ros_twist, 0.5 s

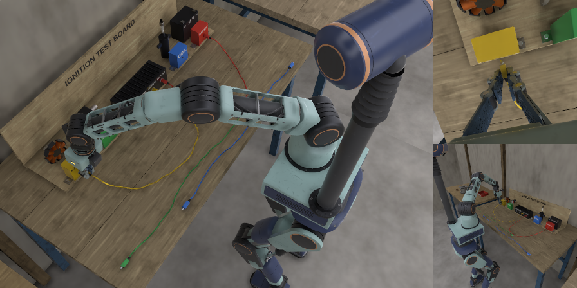R 610 372 882, 23 1 -97, 1 -100 0, 12. Base. Camera -104 743 2078, 29 -47 -83, -85 -53 0

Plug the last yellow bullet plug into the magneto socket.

twist: {linear: {x: 0.025, y: 0.000, z: 0.002}, angular: {x: 0.00, y: 0.00, z: 0.00}}
gripper: {position: 0.000}
cmd_vel: {linear: {x: 0.000, y: 0.000}, angular: {z: 0.000}}
